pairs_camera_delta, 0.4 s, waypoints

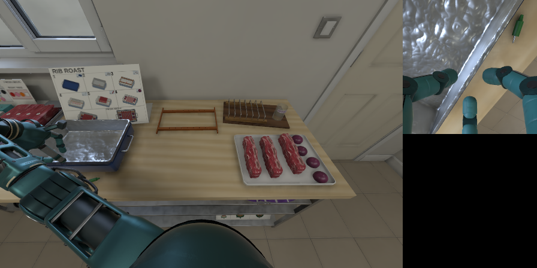R -524 81 528, 0 63 77, 0 77 -63, 35, tips 0 -26 152, 23 13 153, -22 13 152. Base. Head 0 47. Camera 557, 0 -68 -73

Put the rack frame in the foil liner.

position x=-1 y=-46 z=-50 rotation rx=+1.2 ry=-1.5 rz=+1.4 grip=+41 thumb thumb_x=+0 thumb_y=-23 thumb_z=+0 index index_x=+19 index_y=+11 index_z=+0 middle middle_x=-20 middle_y=+11 middle_z=+0 | base forward=+0 left=+0 turn_left=+0.0
